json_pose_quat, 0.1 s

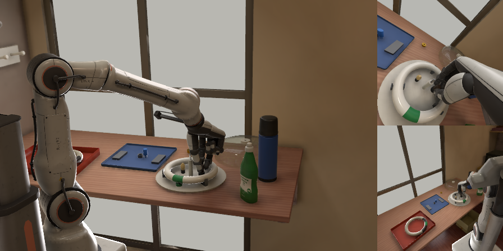R 520 -206 822, -2 0 -100, 100 -6 -2, 6, tips 21 53 176, 34 82 178, 9 78 177, -14 58 85, -30 57 76. Base. Camera -749 -806 1433, 85 43 -31, 44 -90 -3
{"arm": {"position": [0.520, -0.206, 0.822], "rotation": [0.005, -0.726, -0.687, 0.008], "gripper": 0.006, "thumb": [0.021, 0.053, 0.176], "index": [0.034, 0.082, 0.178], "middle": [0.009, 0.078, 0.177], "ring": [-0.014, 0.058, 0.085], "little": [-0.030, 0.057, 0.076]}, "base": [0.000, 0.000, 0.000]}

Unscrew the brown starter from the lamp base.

{"arm": {"position": [0.520, -0.205, 0.822], "rotation": [0.010, -0.640, -0.768, 0.000], "gripper": 0.000, "thumb": [0.023, 0.071, 0.170], "index": [0.032, 0.071, 0.174], "middle": [0.008, 0.070, 0.173], "ring": [-0.015, 0.058, 0.082], "little": [-0.030, 0.058, 0.074]}}
